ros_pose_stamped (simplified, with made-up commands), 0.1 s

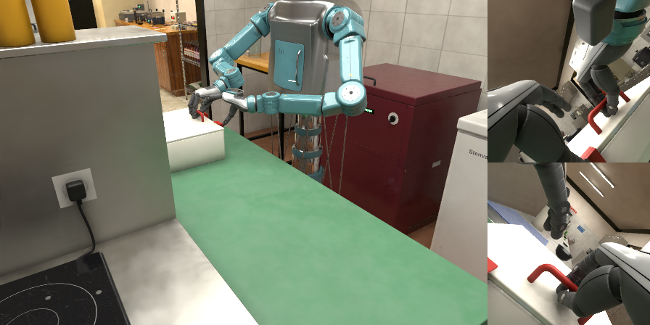R 555 -18 136, 51 1 -86, 86 0 51, 0, tips 15 45 122, 21 53 126, 4 48 125. L 521 73 157, 64 -42 -65, -54 35 -76, 86, tips 17 5 124, 21 -96 126, 4 -96 126. Base. Camera 1095 1280 601, -45 -78 -44, -86 51 -3
right_pose: {position: {x: 0.5548, y: -0.0183, z: 0.1357}, orientation: {x: 0.680, y: 0.684, z: 0.189, w: 0.185}}
right_gripper: {position: 0.0000}
right_thumb: {thumb_x: 0.0153, thumb_y: 0.0454, thumb_z: 0.1216}
right_index: {index_x: 0.0211, index_y: 0.0528, index_z: 0.1259}
right_middle: {middle_x: 0.0045, middle_y: 0.0479, middle_z: 0.1246}
left_pose: {position: {x: 0.5213, y: 0.0727, z: 0.1567}, orientation: {x: -0.432, y: 0.798, z: -0.371, w: 0.198}}
left_gripper: {position: 0.0857}
left_thumb: {thumb_x: 0.0169, thumb_y: 0.0048, thumb_z: 0.1240}
left_index: {index_x: 0.0215, index_y: -0.0957, index_z: 0.1257}
left_middle: {middle_x: 0.0040, middle_y: -0.0961, middle_z: 0.1258}
base: {forward: 0.0000, left: 0.0000, turn_left: 0.000}

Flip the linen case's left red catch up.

right_pose: {position: {x: 0.5551, y: -0.0188, z: 0.1289}, orientation: {x: 0.681, y: 0.685, z: 0.186, w: 0.182}}
right_thumb: {thumb_x: 0.0159, thumb_y: 0.0446, thumb_z: 0.1220}
right_index: {index_x: 0.0209, index_y: 0.0462, index_z: 0.1238}
right_middle: {middle_x: 0.0047, middle_y: 0.0457, middle_z: 0.1237}
left_pose: {position: {x: 0.5286, y: 0.0733, z: 0.1567}, orientation: {x: -0.431, y: 0.798, z: -0.371, w: 0.200}}
left_gripper: {position: 0.0720}
left_thumb: {thumb_x: 0.0150, thumb_y: 0.0018, thumb_z: 0.1248}
left_index: {index_x: 0.0214, index_y: -0.0959, index_z: 0.1257}
left_middle: {middle_x: 0.0041, middle_y: -0.0963, middle_z: 0.1258}
base: {forward: 0.0002, left: 0.0000, turn_left: 0.000}
